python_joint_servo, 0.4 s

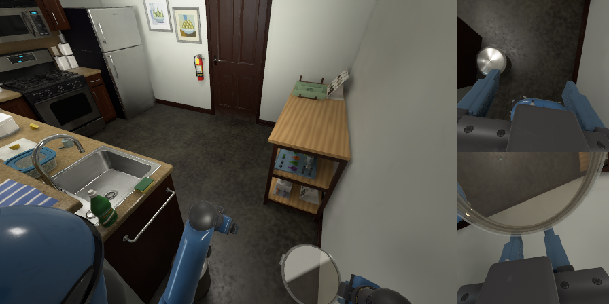R joints -4 -8 140 0 -108 -80, 415 -190 1108, 41 4 -91, 91 -10 40, 33. L joints 1 -3 139 0 -108 0, 449 219 1135, 47 1 -88, 2 -100 0, 94. Torso joints 828. Base. Head 25 38. Camera 108 35 1767, 71 33 -62, 42 -91 0
right.servo_j([-0.074, -0.144, 2.446, 0.005, -1.880, -1.397])
right.gripper.move(0.033)
left.servo_j([0.009, -0.052, 2.430, -0.004, -1.888, 0.006])
left.gripper.move(0.094)
torso.move(0.828)
base.move(0.000, 0.000, 0.000)
head.move(0.437, 0.663)

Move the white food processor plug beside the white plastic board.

right.servo_j([-0.069, -0.145, 2.447, 0.011, -1.880, -1.397])
right.gripper.move(0.002)
left.servo_j([0.008, -0.052, 2.431, -0.005, -1.888, 0.006])
base.move(0.064, 0.001, 0.014)
head.move(0.435, 0.663)
